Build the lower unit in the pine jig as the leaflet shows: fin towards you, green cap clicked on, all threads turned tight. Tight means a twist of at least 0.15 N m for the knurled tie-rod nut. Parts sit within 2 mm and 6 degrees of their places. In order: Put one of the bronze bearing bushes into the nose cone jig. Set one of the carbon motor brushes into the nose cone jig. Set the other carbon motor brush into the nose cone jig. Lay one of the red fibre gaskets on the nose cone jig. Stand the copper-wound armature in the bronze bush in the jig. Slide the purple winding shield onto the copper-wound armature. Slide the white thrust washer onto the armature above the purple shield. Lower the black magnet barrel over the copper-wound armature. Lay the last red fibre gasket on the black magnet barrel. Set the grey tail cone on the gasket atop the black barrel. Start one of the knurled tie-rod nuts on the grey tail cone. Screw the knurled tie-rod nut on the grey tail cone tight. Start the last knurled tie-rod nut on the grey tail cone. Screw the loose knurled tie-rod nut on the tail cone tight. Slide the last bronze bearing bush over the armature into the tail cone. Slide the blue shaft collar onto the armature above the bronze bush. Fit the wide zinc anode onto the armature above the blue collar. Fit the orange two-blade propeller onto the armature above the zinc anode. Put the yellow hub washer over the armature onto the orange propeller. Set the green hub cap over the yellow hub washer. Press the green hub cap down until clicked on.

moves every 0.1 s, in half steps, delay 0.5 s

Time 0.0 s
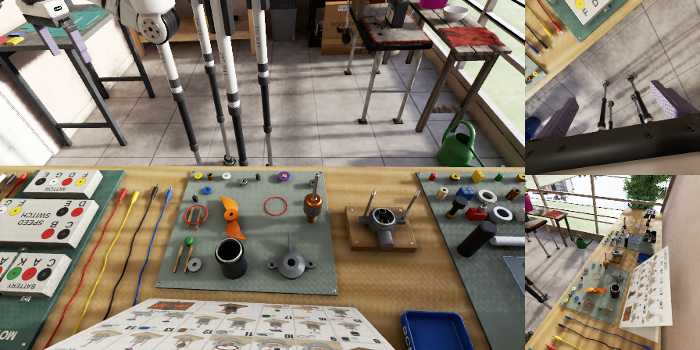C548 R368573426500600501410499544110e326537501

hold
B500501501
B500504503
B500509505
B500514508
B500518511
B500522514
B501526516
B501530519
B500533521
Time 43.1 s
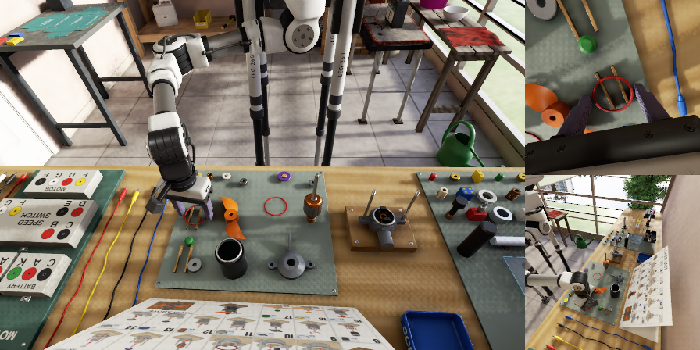C548 R445645352500600500402500522064e429582440

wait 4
R500474500
R500446500
R504416501
R512400499
R530396496500502500500
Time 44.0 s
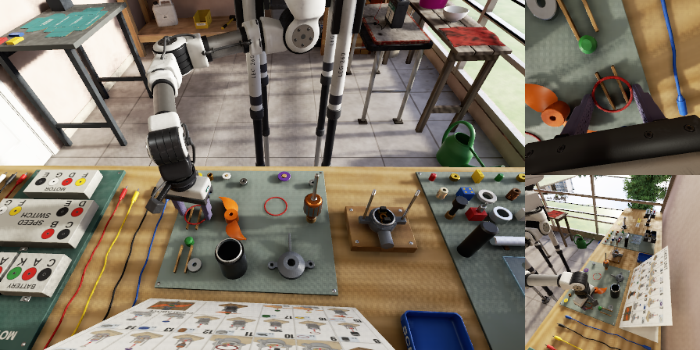C548 R445645352500600500402500522060e429582440

R550402494502506499500
R573420492502514499500
R591438491500520500500
R601456490500522500500
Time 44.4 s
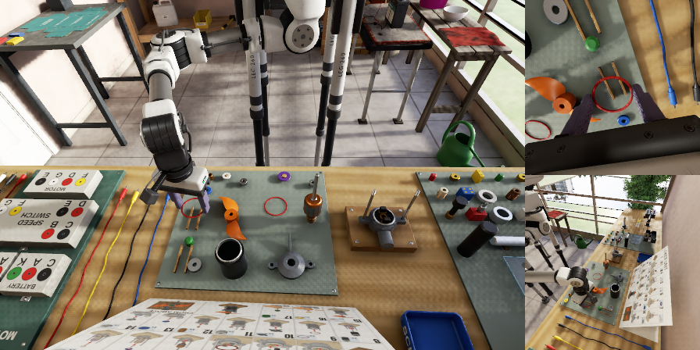C548 R446631352499600500402499522060e429574440

R607468488499522498500
R611474487499522498500
R611476487500522500500
R609476490500522500500
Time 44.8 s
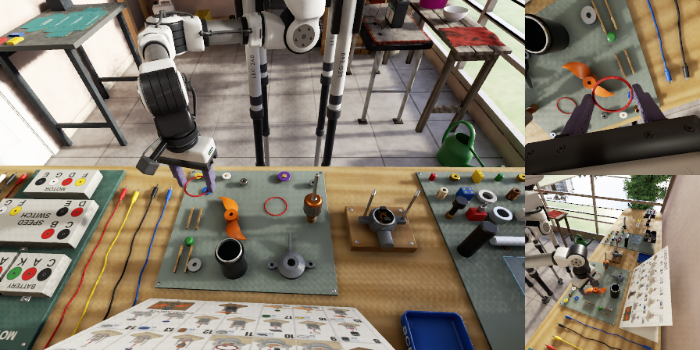C548 R458612350499600501404499529060e432564434

R611476489499520498500
R611476487499520498500
R611476487501522498500
R609476490500522500500
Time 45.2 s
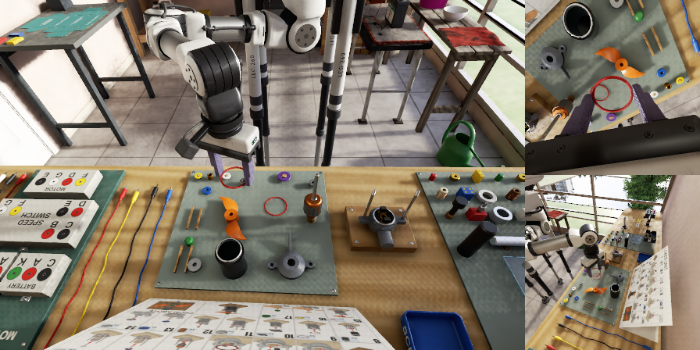C548 R481605348499600500410499544060e437558422

R609476490500520500500
R609474488499520498500
R611476487499522498500
R611484487500524500500
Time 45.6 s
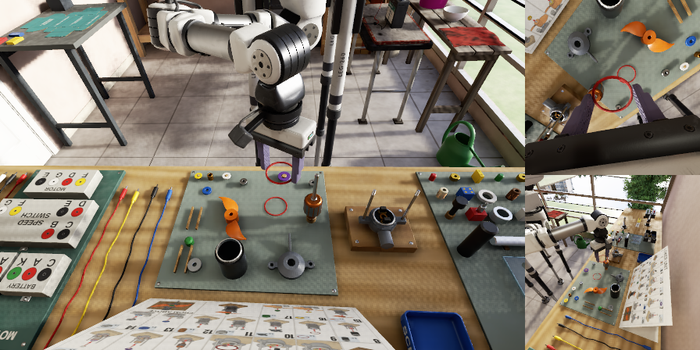C548 R505600345499600500418499558060e447552409

R609498490500522500500
R597530491499520498500
R581562491499516498500
R550590494
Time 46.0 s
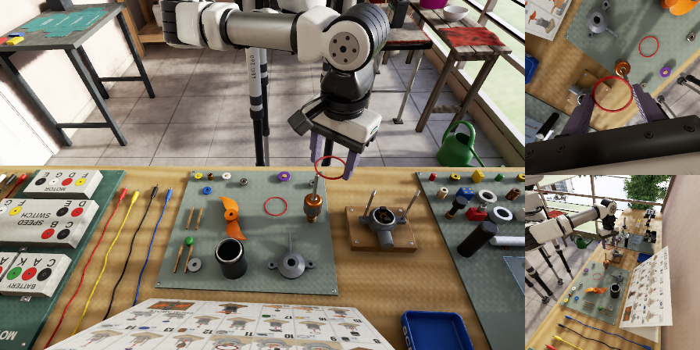C548 R528594342499600500429499570060e461546396

R526604497
R508610498
R502606499
R500586500
